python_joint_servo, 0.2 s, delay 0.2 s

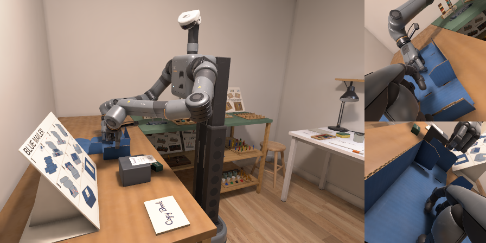R joints 21 38 -35 96 70 -67 -52, 507 -127 0, 1 -2 -100, 11 99 -1, 25, tips 17 18 107, 27 74 107, 6 44 74, -13 40 66. L joints 29 57 -45 108 95 -52 -51, 488 110 74, 1 -16 -99, -9 98 -16, 28, tips 17 -16 107, 27 -77 109, 6 -44 75, -13 -41 67. Torso joints 748. Base. Camera 550 1112 452, -37 -89 -25, -93 37 4
right.servo_j([0.367, 0.660, -0.619, 1.678, 1.228, -1.161, -0.910])
right.gripper.move(0.025)
right.move_thumb(0.017, 0.018, 0.107)
right.move_index(0.027, 0.074, 0.107)
right.move_middle(0.006, 0.044, 0.074)
right.move_ring(-0.013, 0.040, 0.066)
left.servo_j([0.506, 0.994, -0.787, 1.889, 1.649, -0.913, -0.882])
left.gripper.move(0.028)
left.move_thumb(0.017, -0.016, 0.107)
left.move_index(0.027, -0.077, 0.109)
left.move_middle(0.006, -0.044, 0.075)
left.move_ring(-0.013, -0.041, 0.067)
torso.move(0.748)
base.move(0.000, 0.000, 0.000)

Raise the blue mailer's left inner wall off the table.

right.servo_j([0.358, 0.645, -0.628, 1.640, 1.238, -1.141, -0.943])
right.gripper.move(0.028)
right.move_thumb(0.017, 0.016, 0.107)
right.move_index(0.026, 0.077, 0.109)
right.move_middle(0.006, 0.044, 0.073)
right.move_ring(-0.013, 0.040, 0.065)
left.servo_j([0.499, 1.014, -0.760, 1.885, 1.690, -0.931, -0.908])
left.gripper.move(0.031)
left.move_thumb(0.015, -0.013, 0.108)
left.move_index(0.027, -0.078, 0.109)
left.move_middle(0.006, -0.043, 0.075)
left.move_ring(-0.013, -0.041, 0.066)
torso.move(0.746)
base.move(0.000, 0.000, 0.001)
